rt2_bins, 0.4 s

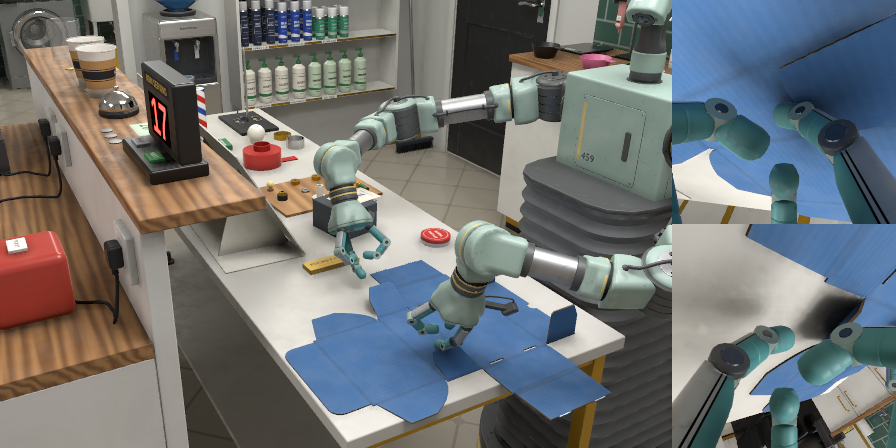R 601 -152 818, 4 55 -84, -4 84 55, 9, tips 0 0 147, 16 9 108, -16 10 108. L 593 116 801, 6 -34 -94, 0 94 -34, 10, tips 0 0 147, 17 -9 108, -17 -10 108. Base. Camera 1259 971 1531, -43 -80 -42, -88 47 0

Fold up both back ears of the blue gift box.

0 126 166 121 128 128 128 237 128 128 128 128 128 128 128 128 128 128 128 123 128 128 128 237 128 128 128 128 128 128 128 128 128 128 128 128
